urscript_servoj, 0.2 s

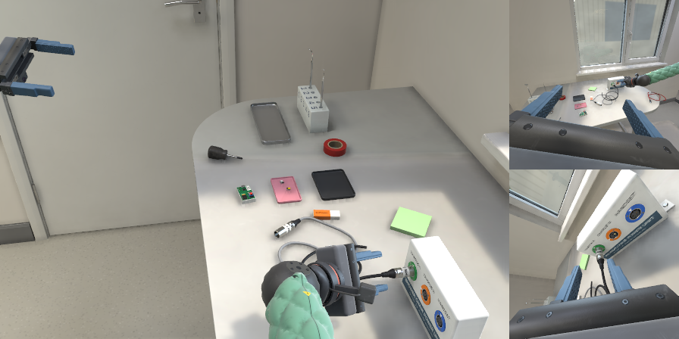R joints -41 97 28 122 14 -58 -38, 743 -604 918, 85 -38 -37, -52 -49 -70, 47. L joints 44 22 -13 127 -108 68 -17, 687 58 1166, 43 -90 -7, -88 -40 -27, 110. Torso joints 529. Camera 84 -756 1610, 69 42 -59, 52 -85 0
servoj([-0.7116, 1.6866, 0.4940, 2.1312, 0.2497, -1.0129, -0.6669]) # right
rq_move(147) # right
servoj([0.7727, 0.3774, -0.2211, 2.2206, -1.8770, 1.1849, -0.2979]) # left
rq_move(0) # left
set_torso([0.529])

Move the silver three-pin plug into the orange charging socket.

servoj([-0.7585, 1.7412, 0.4830, 2.0866, 0.2299, -0.9892, -0.5768]) # right
servoj([0.7735, 0.3776, -0.2206, 2.2209, -1.8763, 1.1853, -0.2971]) # left
